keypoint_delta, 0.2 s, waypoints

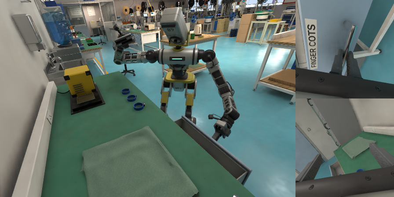R -150 134 834, 12 7 -99, -96 26 -10, 110. L 300 625 503, -69 46 -56, 41 89 21, 11. Camera 663, -4 52 85, 100 8 0

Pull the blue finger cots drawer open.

R500500500 L547500523496492500504511504
